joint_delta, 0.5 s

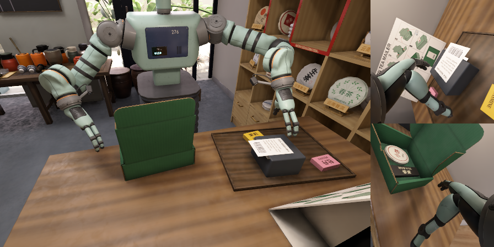R joints 15 43 6 115 88 -102 24, 447 -318 961, 0 0 -100, 87 50 0, 81, tips 13 -31 88, 18 111 89, 3 111 91. L joints 53 64 -44 101 74 -83 54, 559 290 996, 3 19 -98, -97 22 2, 81, tips 13 21 97, 18 -100 98, 4 -100 99. Torso joints 293. Base. Camera 980 -140 1336, -81 20 -55, 24 97 0

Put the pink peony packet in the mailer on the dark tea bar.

Ri500500500m500500500 L522439489238412586392500t500500500i500499500m500499500 B500500500
